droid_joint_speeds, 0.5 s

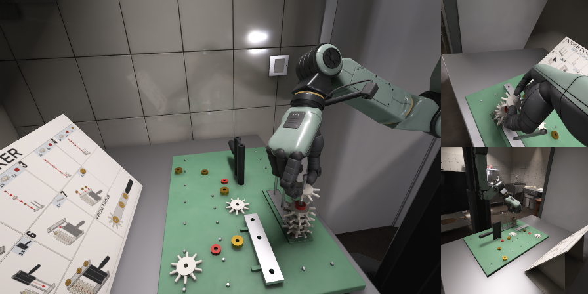R joints -3 -1 119 30 -92 -26, 474 148 145, -14 16 -98, 75 66 0, 17, tips 22 30 130, 23 78 133, 8 54 76, -14 52 67. Torso joints 816. Base. Camera 631 481 422, 2 -89 -46, -100 0 -4

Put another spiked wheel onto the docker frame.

[0.00, -0.05, -0.14, 0.00, 0.17, -0.10, 0.98, 0.000, 0.000, 0.000, 0.000, 0.000, 0.000, 0.000, 0.000, 0.000, 0.000, 0.000, 0.000, 0.000, 0.000, 0.000, 0.000]
